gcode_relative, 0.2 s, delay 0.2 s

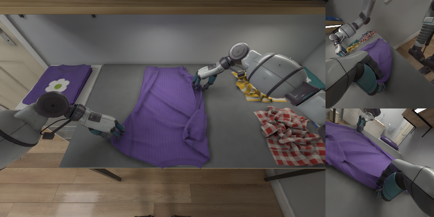R 750 -221 823, 0 9 -100, 7 99 9, 9, tips 21 40 154, 30 70 155, 6 68 155. L 448 219 824, -1 -11 -99, 1 99 -11, 18, tips 21 -33 153, 30 -70 155, 6 -73 154. Base. Head 0 54. Camera 212 0 1366, 58 0 -81, 0 -100 0

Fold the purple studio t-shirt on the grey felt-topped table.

T1 G91 G1 X-0.3 Y1.6 Z0.3 A0.0 B0.0 C0.0 S0.0
T1 M100 (thumb) 0.0 2.5 -0.3
T1 M100 (index) 0.0 -3.6 -0.8
T1 M100 (middle) 0.0 -1.4 -0.2
T2 G91 G1 X0.0 Y0.0 Z0.0 A0.0 B0.0 C0.0 S2.0
T2 M100 (thumb) 0.1 -2.1 -0.9
T2 M100 (index) 0.0 3.2 -0.6
T2 M100 (middle) 0.0 3.2 0.1
